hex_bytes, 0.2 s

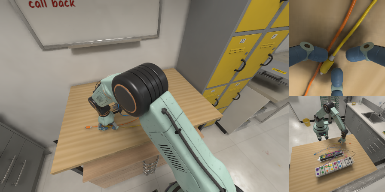R -219 636 363, 1 100 0, 4 0 -100, 28, tips 0 -22 132, 20 11 133, -19 11 133. Base. Camera 647, 0 70 72, 100 0 0

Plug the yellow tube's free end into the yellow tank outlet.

800804855800800800DCD8007D98008298207F37CD8137FE800800800
